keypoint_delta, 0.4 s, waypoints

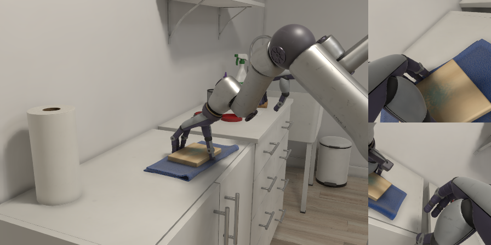R 286 249 1176, -19 97 15, -77 -24 59, 40, tips 17 23 137, 25 79 138, 5 80 138, -14 80 134. L 36 395 1104, -2 100 2, 84 3 -54, 106, tips 16 13 136, 28 -112 138, 6 -111 138, -17 -111 134. Camera 422, 0 26 97, 100 0 0

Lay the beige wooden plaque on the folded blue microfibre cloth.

R500500500496499503503501497t500500500i500501500m500500500r500500500 L500505500488499507511500493t501479504i499509501m500505499r500499499
